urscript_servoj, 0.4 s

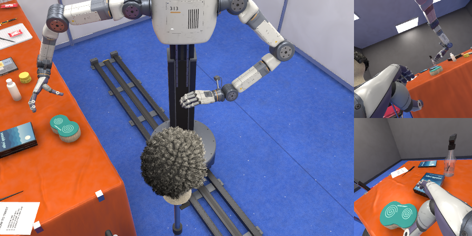R joints -4 83 -97 59 84 70 91, 199 -684 880, 57 52 -64, 67 -74 -1, 96, tips 15 -31 111, 21 124 112, 4 125 113, -12 125 110, -29 121 89. L joints 11 49 -79 104 7 29 25, 238 4 877, 4 -78 -63, -30 59 -75, 63, tips 15 -8 124, 21 -85 125, 4 -86 126, -13 -86 122, -27 -87 110. Torso joints 831. Base. Camera 1451 -95 2113, -67 3 -74, 5 100 -1
servoj([-0.0718, 1.4558, -1.6862, 1.0233, 1.4594, 1.2231, 1.5799]) # right
rq_move(0) # right
set_thumb([0.015, -0.031, 0.111]) # right
set_index([0.021, 0.124, 0.112]) # right
set_middle([0.004, 0.125, 0.113]) # right
set_ring([-0.012, 0.125, 0.110]) # right
set_little([-0.029, 0.121, 0.089]) # right
servoj([0.1946, 0.8505, -1.3838, 1.8149, 0.1297, 0.4992, 0.4358]) # left
rq_move(88) # left
set_thumb([0.015, -0.008, 0.124]) # left
set_index([0.021, -0.085, 0.125]) # left
set_middle([0.004, -0.086, 0.126]) # left
set_ring([-0.013, -0.086, 0.122]) # left
set_little([-0.027, -0.087, 0.110]) # left
set_torso([0.831])
set_base([0.000, 0.000, 0.0000])

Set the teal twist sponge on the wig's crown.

servoj([-0.0696, 1.4569, -1.6850, 1.0256, 1.4584, 1.2189, 1.5791]) # right
set_index([0.021, 0.125, 0.112]) # right
set_middle([0.004, 0.124, 0.113]) # right
servoj([0.1984, 0.8494, -1.3854, 1.8122, 0.1297, 0.5001, 0.4396]) # left
rq_move(87) # left
set_thumb([0.014, -0.007, 0.124]) # left
set_index([0.021, -0.086, 0.125]) # left
set_middle([0.005, -0.086, 0.125]) # left
set_little([-0.027, -0.089, 0.109]) # left
set_base([-0.044, -0.025, 0.0723])
